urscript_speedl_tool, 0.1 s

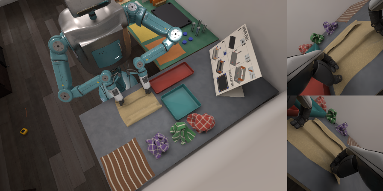R -208 1008 450, 1 100 -2, 50 -3 -87, 0, tips 15 46 121, 21 54 124, 4 53 123. L -35 1006 537, -3 100 4, -50 -5 86, 19, tips 15 -30 124, 21 -65 125, 5 -65 125. Base. Camera 1781, -4 90 44, 100 5 0

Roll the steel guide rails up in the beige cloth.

speedl(in_tool([0.000, 0.000, 0.000, 0.00, 0.00, 0.00]), a=5) # right
rq_move(255) # right
set_thumb([0.000, 0.000, 0.000]) # right
set_index([0.000, 0.000, 0.000]) # right
set_middle([0.000, 0.000, 0.000]) # right
speedl(in_tool([0.000, 0.000, 0.000, 0.00, 0.00, 0.00]), a=5) # left
rq_move(223) # left
set_thumb([0.001, -0.070, -0.020]) # left
set_index([0.000, 0.041, -0.010]) # left
set_middle([0.000, 0.018, -0.010]) # left
set_base([0.000, 0.000, 0.00])
